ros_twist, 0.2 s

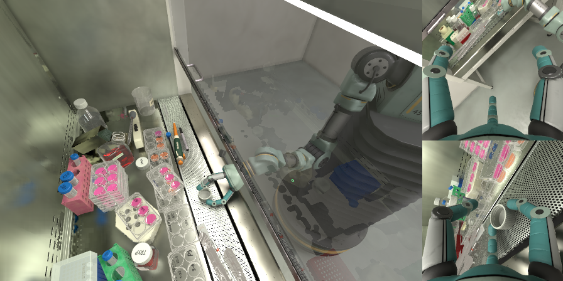R 507 -580 37, 65 -67 -36, -25 26 -93, 60, tips 0 -38 147, 33 19 147, -33 19 147. L 403 19 229, 34 -79 -50, -91 -41 2, 142, tips 0 82 147, 71 -41 147, -71 -41 147. Camera 792 -430 677, -60 -27 -76, -42 91 1

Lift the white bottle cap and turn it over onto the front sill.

right_twist: {linear: {x: 0.001, y: 0.000, z: -0.006}, angular: {x: 0.00, y: 0.00, z: 0.00}}
right_gripper: {position: 0.032}
right_thumb: {thumb_x: 0.000, thumb_y: 0.049, thumb_z: -0.019}
right_index: {index_x: -0.072, index_y: -0.043, index_z: -0.029}
right_middle: {middle_x: 0.072, middle_y: -0.040, middle_z: -0.029}
left_twist: {linear: {x: 0.000, y: 0.000, z: 0.000}, angular: {x: 0.00, y: 0.00, z: 0.00}}
left_gripper: {position: 0.142}
left_thumb: {thumb_x: 0.000, thumb_y: 0.000, thumb_z: 0.000}
left_index: {index_x: 0.000, index_y: 0.000, index_z: 0.000}
left_middle: {middle_x: 0.000, middle_y: 0.000, middle_z: 0.000}
